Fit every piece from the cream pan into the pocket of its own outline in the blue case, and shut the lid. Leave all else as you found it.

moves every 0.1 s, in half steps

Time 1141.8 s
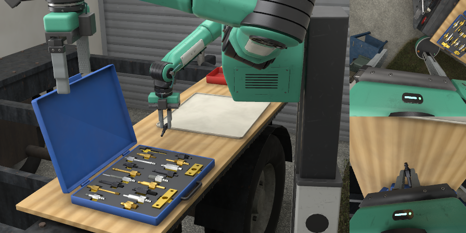C522 R483693704500600501599500487017e546602763 L451576479501600500514500599110e537540450

R489498469499464502500
R490498472500464500500
R487498472500464500500
R487498472500464500500
R487498472500462500500
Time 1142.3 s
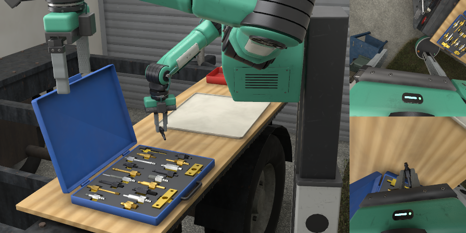C522 R479693697500600501598500519017e539607760 L451576479501600500514500599110e537540450

R487498472497462501500
R487498472497464501500
R484498473500464500500
R483498475500464500500
R483500475500464500500e464504489
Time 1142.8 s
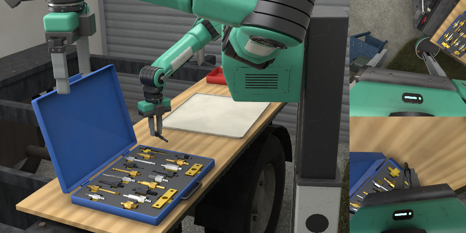C522 R474693689500600500585500552017e532610757 L451576479501600500514500599110e537540450

R482500476500464500500
R482498476499464502500
R484500477497464501500
R485502476498464499500
R485504479500468500500
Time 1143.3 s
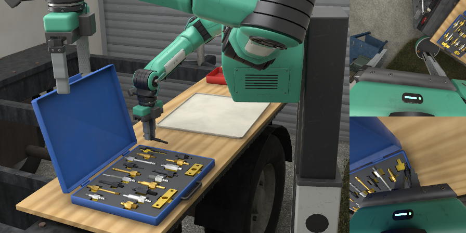C522 R469693681500600500559500580017e523611753 L451576479501600500514500599110e537540450

R488508482500472500500
R491510487500478500500
R494510491500484500500
R494514494499490502500
R497516493
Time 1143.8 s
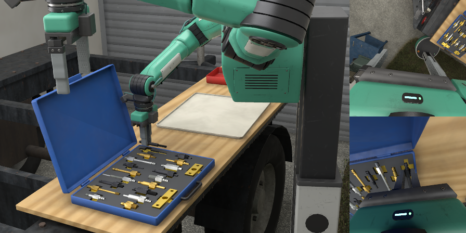C522 R466697678500600500546500589017e519614750 L450576479501600500514500599110e537540450

R501510498500500500500
hold
hold
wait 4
R502508501
R502514504
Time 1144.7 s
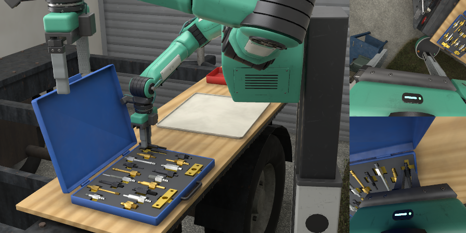C522 R466699678500600500546500589017e518615749 L451576479501600500514500599110e537540450

R503512502
R502506501
R502504501
R502504501
R502504501
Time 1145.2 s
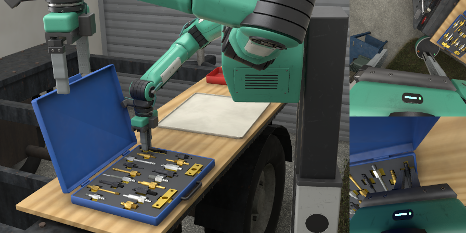C522 R466701678500600500546500589017e518616749 L450576479501600500514500599110e537540450

R502504501
hold
hold
hold
R502498501500502500510
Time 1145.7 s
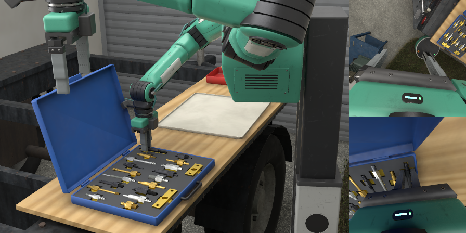C522 R466702678500600500546500589017e518616749 L450576479501600500514500599110e537540450

R502498501500502500505
hold
hold
hold
hold
hold
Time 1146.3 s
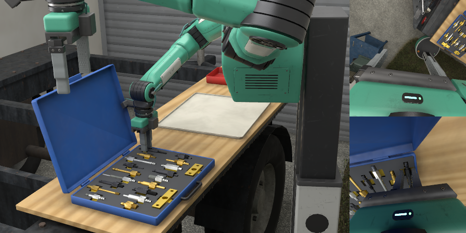C522 R466702678500600500547500588022e518616749 L451576479501600500514500599110e537540450

R500484500
R499466497500500500540
R494450494502500504540
R488436490505498508540
R477422480505500510536
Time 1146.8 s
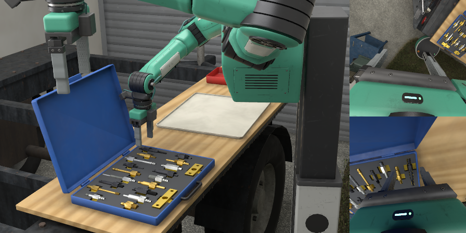C522 R464694677498600501546500589067e517613749 L450576479501600500514500599110e537540450

R469414470507500512500
R462408463506500513500
R460406462507500514500
R455408466507500514500
R451408469507500514500
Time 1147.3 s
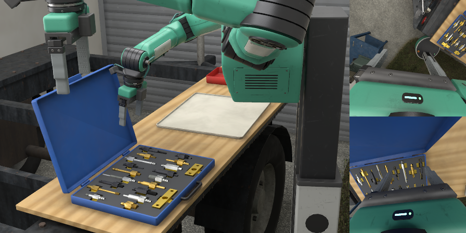C522 R454669668486599507546500589092e505607745 L450576479501600500514500599110e537540450

R449408472507500514500
R444408473507500514500
R440410475507500514500
R438412479507498514500
R436414480507498514500
